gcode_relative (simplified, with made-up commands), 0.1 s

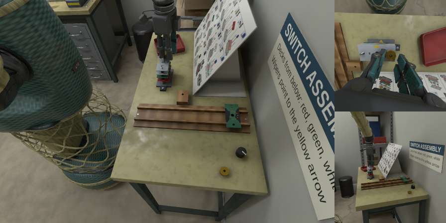R 568 38 107, 0 0 -100, 30 95 0, 32. Camera 642 -551 521, -11 59 -80, 99 7 -8

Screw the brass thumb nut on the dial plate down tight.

G91 G1 X-0.9 Y3.4 Z0.6 A0.0 B0.1 C12.6 S37.2
